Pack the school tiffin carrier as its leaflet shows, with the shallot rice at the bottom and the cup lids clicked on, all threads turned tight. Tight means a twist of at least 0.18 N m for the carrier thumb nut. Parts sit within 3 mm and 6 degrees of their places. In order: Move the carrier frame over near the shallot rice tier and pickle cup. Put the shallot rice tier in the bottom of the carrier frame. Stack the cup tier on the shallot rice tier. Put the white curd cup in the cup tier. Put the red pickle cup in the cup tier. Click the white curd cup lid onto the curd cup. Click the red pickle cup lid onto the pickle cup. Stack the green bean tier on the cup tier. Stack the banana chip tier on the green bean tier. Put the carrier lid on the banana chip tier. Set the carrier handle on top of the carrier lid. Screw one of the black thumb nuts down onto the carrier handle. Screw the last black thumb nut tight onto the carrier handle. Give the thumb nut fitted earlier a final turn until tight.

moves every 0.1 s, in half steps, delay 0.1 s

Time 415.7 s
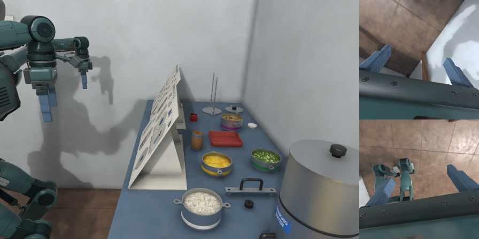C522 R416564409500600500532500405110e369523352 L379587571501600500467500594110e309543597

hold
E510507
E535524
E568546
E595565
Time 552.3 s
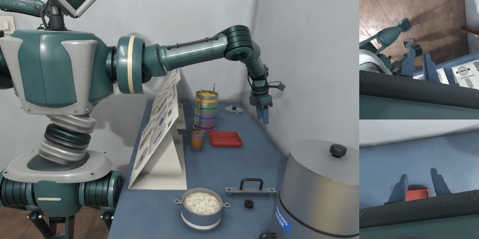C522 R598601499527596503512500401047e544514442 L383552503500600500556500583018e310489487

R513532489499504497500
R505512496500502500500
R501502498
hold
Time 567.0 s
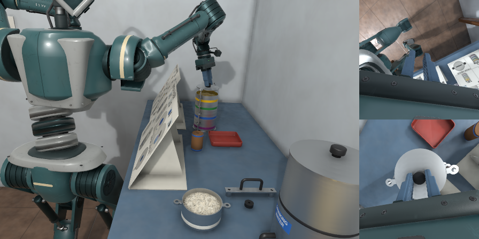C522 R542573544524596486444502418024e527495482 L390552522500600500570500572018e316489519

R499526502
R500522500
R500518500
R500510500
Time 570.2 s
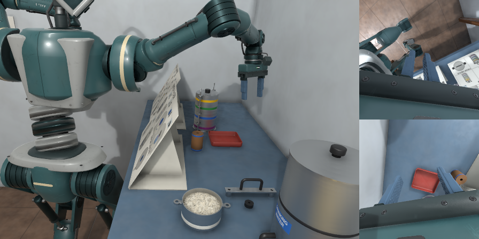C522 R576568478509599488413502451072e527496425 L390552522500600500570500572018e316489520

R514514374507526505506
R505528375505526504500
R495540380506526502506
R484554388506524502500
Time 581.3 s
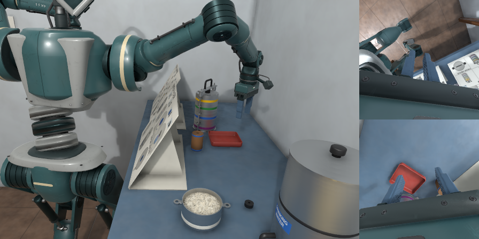C522 R568588470500600500437500422064e525499418 L390552522500600500570500572018e316488520

R502556384
R496552382498504499496
R490546382498504499500
R486544381500504500497
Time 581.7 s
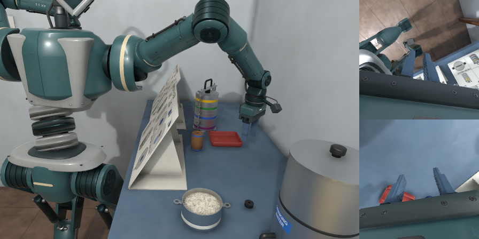C522 R568599445500600500435500424057e519499408 L390552522500600500570500572018e316488520

R482542380500504500500
R482540382498504499500
R479538383498504499500e468512465
R477536390500502500496e479500482
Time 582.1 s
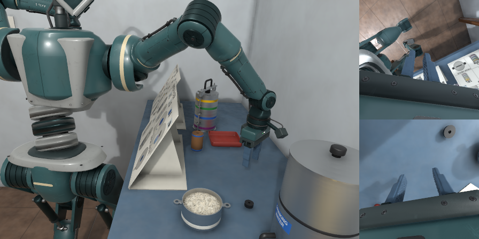C522 R564607422500600500433500426054e513502401 L390552522500600500570500572018e316488520

R478530404500502500500e489494494
R481522419498502499500e494496498
R485516440498502499500e496496501
R490508461e499496502
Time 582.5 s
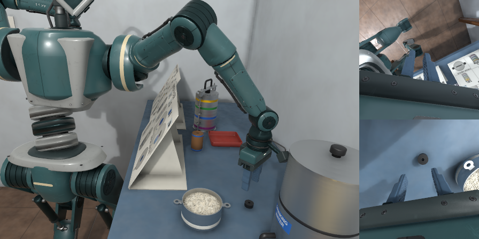C522 R559613402500600501432500427050e509502398 L390552522500600500570500572018e316488520

R496504482e501498503
hold
hold
hold
R505516504500500500494
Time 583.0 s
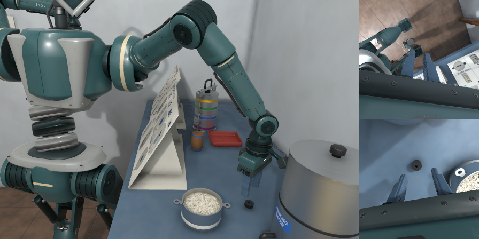C522 R558614398500600500432500427050e509502398 L390552522500600500570500572018e316489519

R507536505501500498490
R507550505
R508554503
R504546501
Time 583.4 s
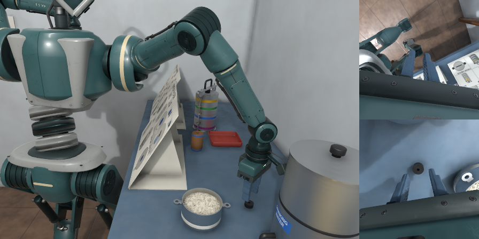C522 R560622399500600501432501427040e514508398 L390552522500600500570500572018e316489519

R502534501
R500518500
hold
hold
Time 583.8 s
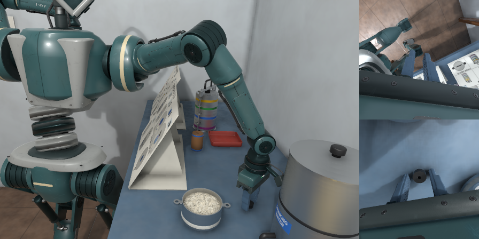C522 R560628399501600501432501427040e516512399 L390552522500600500570500572018e316489519

hold
hold
R498500499500500500474
hold
hold
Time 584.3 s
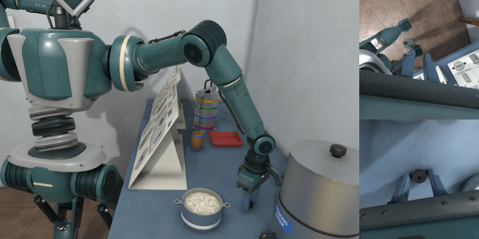C522 R560628399501600500432501427034e516512399 L390552522500600500570500572018e316489519

hold
hold
hold
R500496500
R501478504
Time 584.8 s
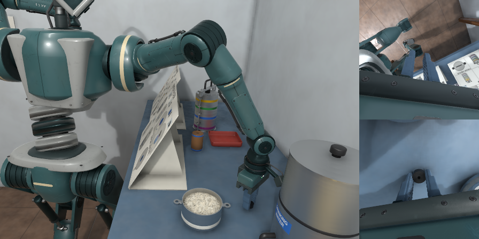C522 R560628399501600500432501427025e516511399 L390552522500600500570500572018e316489519

R502456513500498500500
R508444537500492500500
R516438563500486500500
R519436585499480502500
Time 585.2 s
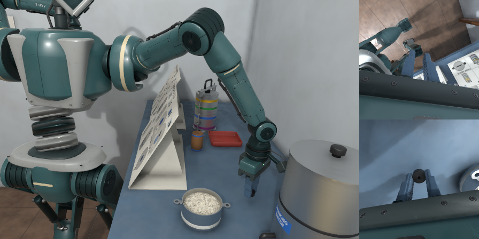C522 R562617407501600500436501423025e514503402 L390552522500600500570500572018e316489519

R520436594499476502500
R521438598500474500500
R520440600500472500500
R520446602502470501500
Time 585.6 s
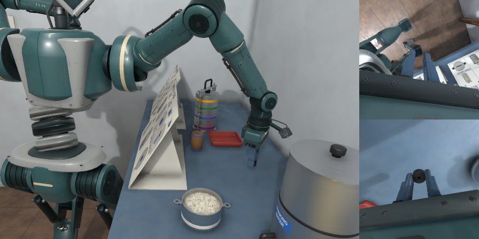C522 R566605425500600499449500414025e516496408 L390552522500600500570500572018e316489519

R520448606502470501500
R520450606500468500500
R518450606500466500500
R514452606502466501500
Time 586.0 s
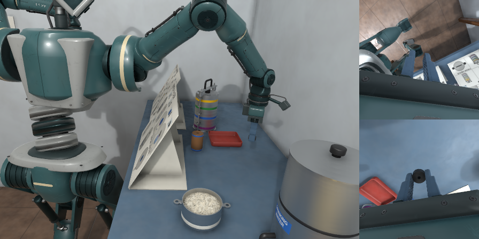C522 R571592451500600499474500403025e520492417 L390552522500600500570500572018e316489519

R511454608502466501500
R509456609500464500500
R504458609500464500500
R499458612500464500500
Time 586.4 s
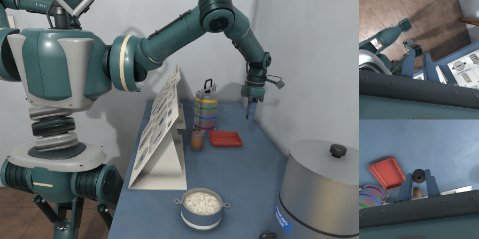C522 R572582475500600500500500400025e526494425 L390552522500600500570500572018e316489519

R497458611500464500500
R496460611500464500500
R491460611502464501500
R489462611503466499500e532528562
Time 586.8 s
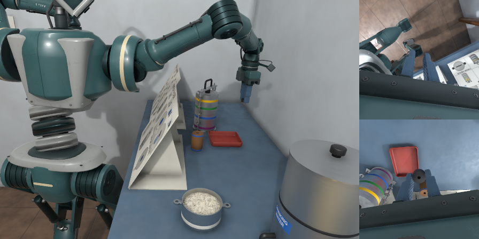C522 R572574496499600499523499403025e532498434 L390552522500600500570500572018e316489519

R487464610503468499500e528526573
R485468605500470500500e517518578
R484470600502472501500e505500584
R479470605503472499500
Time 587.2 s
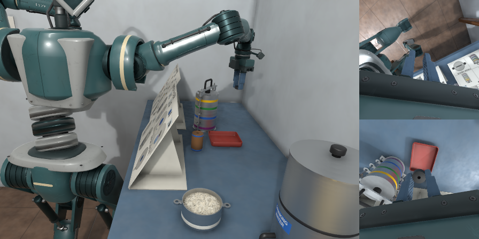C522 R569566521499600499547499412025e537503454 L391552522500600500570500572018e316489519

R472474611503470499500
R462480616502470501500
R454486613502474501500
R451492604503478499500
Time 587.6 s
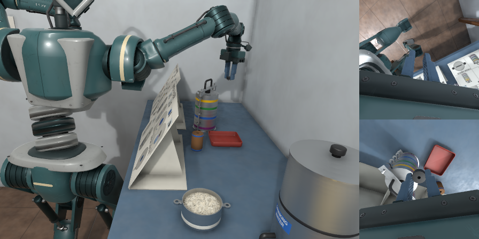C522 R562562544500600498564499423025e532499477 L390552522500600500570500572018e316489519

R452498589503480499500
R459500570502484501500
R468502550502490501500
R479502529
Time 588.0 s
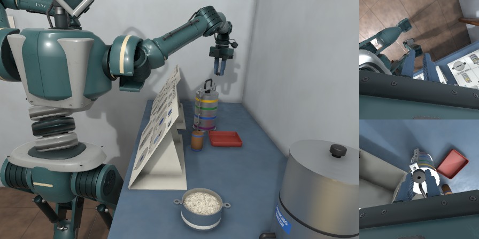C522 R553562560500600499573500431025e525500491 L390552522500600500570500572018e316489519

hold
hold
hold
hold
R496516492
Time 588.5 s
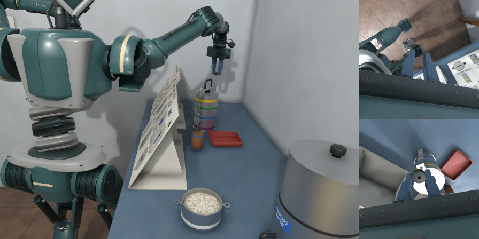C522 R552562561500600500573500432025e525500492 L390552522500600500570500572018e316489519

R493532485
R494538485
R498534493
R500528500
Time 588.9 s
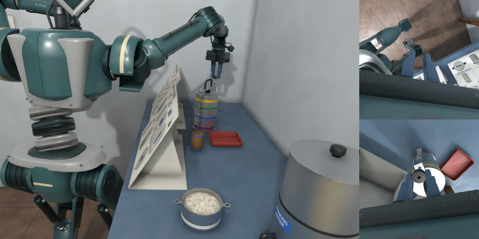C522 R551567559500600500573500432025e527501489 L390552522500600500570500572018e316489519

R500522500
R500518500
R501520498
R502514501
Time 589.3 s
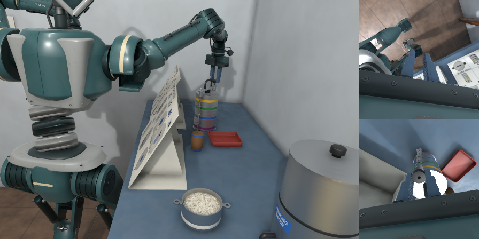C522 R551572559500600500573500432025e527502490 L390552522500600500570500572018e316489519

hold
hold
hold
R502502501
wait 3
